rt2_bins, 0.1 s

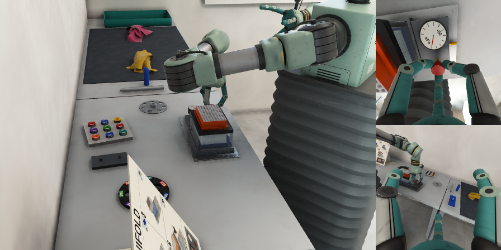R 397 -210 290, 38 92 -7, 87 -38 -30, 142, tips 0 -82 147, 71 41 147, -71 41 147. L 390 193 68, 0 2 -100, 96 -28 0, 22, tips 0 18 146, 17 -10 146, -17 -9 146. Base. Camera -301 1186 683, 54 -68 -50, -77 -64 2

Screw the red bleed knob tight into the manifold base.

0 128 128 128 128 128 128 0 128 128 128 128 128 128 128 128 128 128 128 127 129 128 128 243 128 128 128 128 128 128 128 128 128 128 128 128
